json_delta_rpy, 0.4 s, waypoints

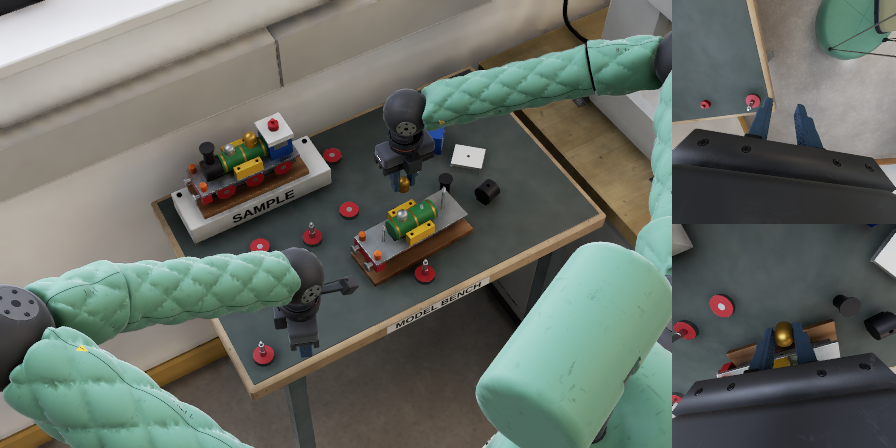R 730 -405 87, 1 1 -100, -30 -95 -1, 26. L 555 11 172, 1 0 -100, -82 58 -1, 31. Base. Camera -73 438 1552, 45 -37 -81, -67 -74 -4

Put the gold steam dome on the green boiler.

{"right": {"position": {"x": -18.2, "y": 8.5, "z": 72.9}, "rotation": {"roll": -0.2, "pitch": 0.5, "yaw": 22.8}, "grip": 0.16}, "left": {"position": {"x": 0.4, "y": -0.1, "z": -0.1}}, "base": {"forward": -0.1, "left": 0.0, "turn_left": 0.0}}
